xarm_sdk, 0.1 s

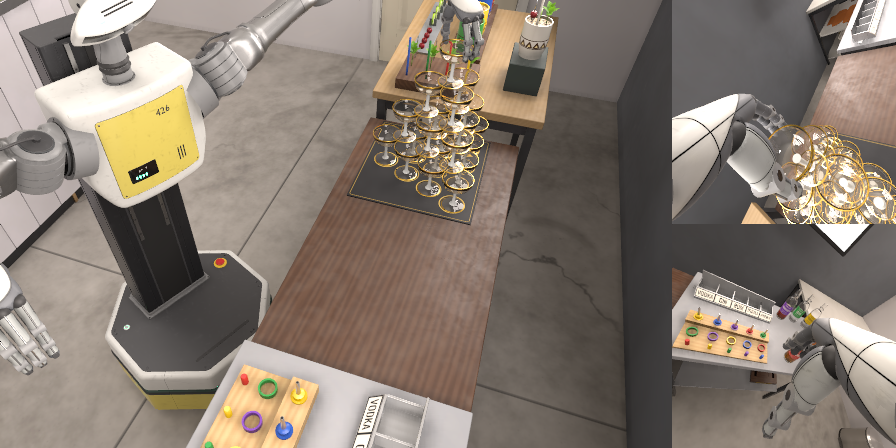R 495 -415 403, 0 0 -100, 100 0 0, 104, tips 9 -10 133, 25 112 135, 7 113 135, -11 113 131. L 461 688 404, 0 0 -100, -96 26 0, 80, tips 11 -4 134, 26 -100 136, 7 -100 136, -11 -47 60. Base. Camera 1100 -405 1043, -48 50 -72, 72 69 0
right.set_servo_cartesian([494.8, -415.3, 402.6, 180.0, 0.0, 90.1])
right.set_gripper_position(850)
right.move_thumb(8.8, -10.0, 133.1)
right.move_index(24.9, 112.2, 134.9)
right.move_middle(6.5, 112.7, 135.3)
right.move_ring(-11.4, 113.1, 131.3)
left.set_servo_cartesian([461.2, 688.0, 404.3, 179.9, 0.2, -105.3])
left.set_gripper_position(654)
left.move_thumb(11.0, -4.0, 133.9)
left.move_index(26.1, -99.9, 135.9)
left.move_middle(7.2, -100.0, 135.6)
left.move_ring(-10.7, -47.1, 60.1)
base.move(0.0, 0.0, 0.0)

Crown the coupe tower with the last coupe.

left.set_servo_cartesian([461.5, 687.8, 402.3, 179.9, 0.3, -105.3])
left.set_gripper_position(663)
left.move_thumb(11.0, -3.4, 133.9)
left.move_index(26.1, -100.9, 135.9)
left.move_middle(7.2, -101.0, 135.6)
left.move_ring(-10.7, -47.2, 60.2)
base.move(-0.1, 0.0, 0.0)
